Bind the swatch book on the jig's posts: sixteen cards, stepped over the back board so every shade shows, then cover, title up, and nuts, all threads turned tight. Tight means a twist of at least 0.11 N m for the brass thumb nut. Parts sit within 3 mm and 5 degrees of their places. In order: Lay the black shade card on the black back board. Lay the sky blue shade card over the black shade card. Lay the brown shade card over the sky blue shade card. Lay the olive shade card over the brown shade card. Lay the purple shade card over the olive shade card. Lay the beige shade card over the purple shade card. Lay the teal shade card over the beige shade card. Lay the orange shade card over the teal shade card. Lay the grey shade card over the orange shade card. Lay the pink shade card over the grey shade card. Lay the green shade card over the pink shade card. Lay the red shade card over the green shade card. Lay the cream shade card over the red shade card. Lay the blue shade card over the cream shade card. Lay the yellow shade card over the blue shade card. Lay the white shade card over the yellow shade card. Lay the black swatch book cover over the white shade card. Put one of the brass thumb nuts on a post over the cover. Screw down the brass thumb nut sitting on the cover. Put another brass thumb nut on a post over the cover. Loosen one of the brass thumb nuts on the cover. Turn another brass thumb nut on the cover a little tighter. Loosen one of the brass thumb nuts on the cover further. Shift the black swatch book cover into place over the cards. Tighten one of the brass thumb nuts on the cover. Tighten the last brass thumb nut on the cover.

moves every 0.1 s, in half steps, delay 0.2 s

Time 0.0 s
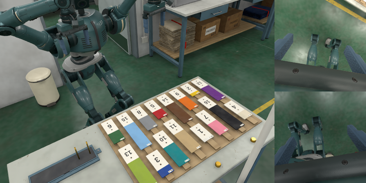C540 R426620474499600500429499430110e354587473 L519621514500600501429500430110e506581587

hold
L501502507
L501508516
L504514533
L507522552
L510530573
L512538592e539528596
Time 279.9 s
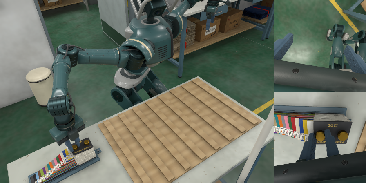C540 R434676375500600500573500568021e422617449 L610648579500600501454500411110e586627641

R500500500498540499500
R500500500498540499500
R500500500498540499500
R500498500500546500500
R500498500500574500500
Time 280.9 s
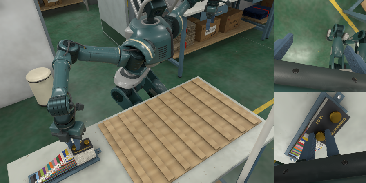C540 R434676375500600500598500478021e424611449 L610648579500600501454500411110e586627641

R498500499500542500500
R497500501499546502500
R499500502497572501500
R499498502497602501500e509480500
R498498499498618499500
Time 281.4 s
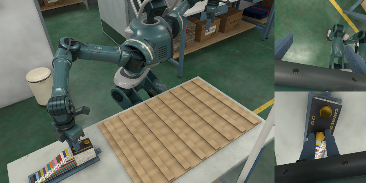C540 R434676375500600500578500437021e426607449 L610648579500600501454500411110e586627641

R498500499498616499500
R499500502500588500500
R499500502500562500500
R499500502500544500500
R499500502500540500500
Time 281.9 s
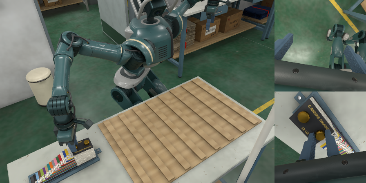C540 R434676375500600500503500400021e429602448 L610648579500600501454500411110e586627641

R502500501500540500500
R502500501498546499500
R500500500498574499500e512484497
R499498502498598499500
R499498502498584499500
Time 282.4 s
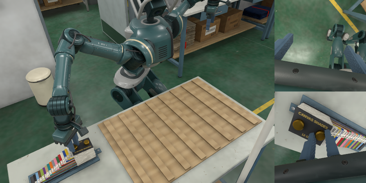C540 R434676375500600500465500406021e431598447 L610648579500600501454500411110e586627641

R502498501498558499500
R502498501500546500500
R500498500500542500500e508494497
R500498500498540499500
R500498500498536499500
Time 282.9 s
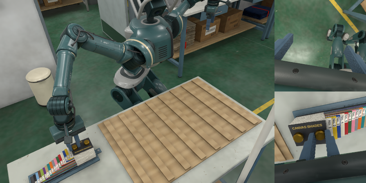C540 R434676375500600500415500447021e436593445 L610648579500600501454500411110e586627641

R500498500500524500500
hold
hold
hold
hold
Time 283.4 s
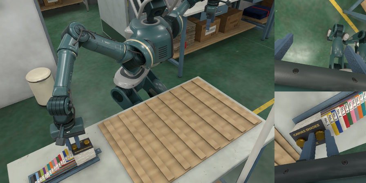C540 R434676375500600501405500469021e437592445 L610648579500600501454500411110e586627641

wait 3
R500498500500500500510
R500498500500500500509
hold
hold
R500500500500474500500
R500500500500428500500
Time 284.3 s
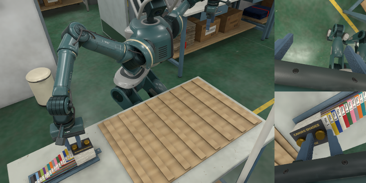C540 R434676375500600501405500469029e437592445 L610648579500600501454500411110e586627641

R500500500502394501500e468530512
R500500500504382502500
R500502500502382501500
R500502500502382501500e474534508
R502500501502382501500
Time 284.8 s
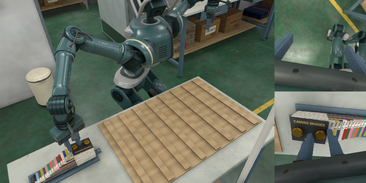C540 R434675375500600500445500417029e432597447 L610648579500600501454500411110e586627641

R500500500504380502500
R500502500504382502500e483532503
R500502500502382501500
R500500500503382499500
R500498500502382501500
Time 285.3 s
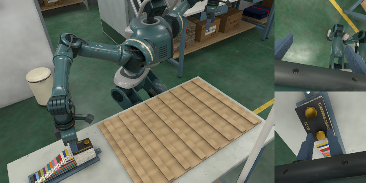C540 R434676375500600500558500418029e426607449 L610648579500600501454500411110e586627641

R500500500502382501500e486530502
R500502500502380501500
R500502500502380501500
R500500500504380502500
R500500500502382501500e492524499
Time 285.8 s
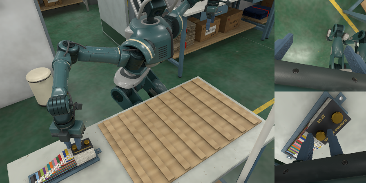C540 R434676375500600500599500513029e423614450 L610648579500600501454500411110e586627641

R500500500502382501500
R500500500503380499500
R500500500504380502500e495524498
R500500500502382501500
R500500500502382501500
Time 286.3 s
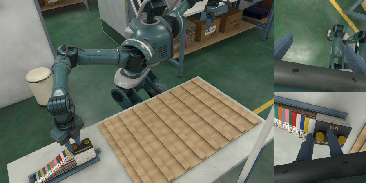C540 R434676375500600500534500594029e421620449 L610648579500600501454500411110e586627641

R500500500502380501500
R500500500504380502500e497518497
R500500500504382502500
R500502500503382499500
R500502500503408499471
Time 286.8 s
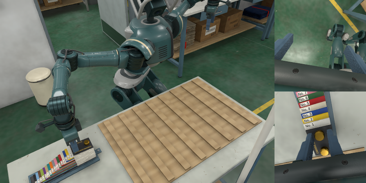C540 R434675375500600500432500573029e420624449 L610648579500600501454500411110e586627641

R500500500500454500500
R500500500500486500500
hold
R500500500500526500500e500502500
R500500500499574502500
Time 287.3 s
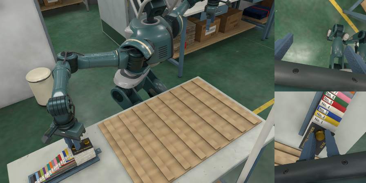C540 R434676375501600500404500528021e420625449 L610648579500600501454500411110e586627641

R500500500500498500500
hold
hold
hold
hold
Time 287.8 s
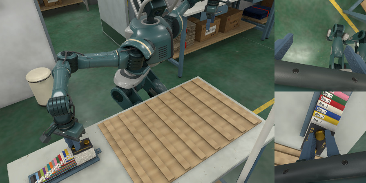C540 R434676375501600500406501534021e420624449 L610648579500600501454500411110e586627641

R500500500500518500500
R500500500500538500500
R500500500500548500500
R500500500500546500500e500500500
R500500500500530500500
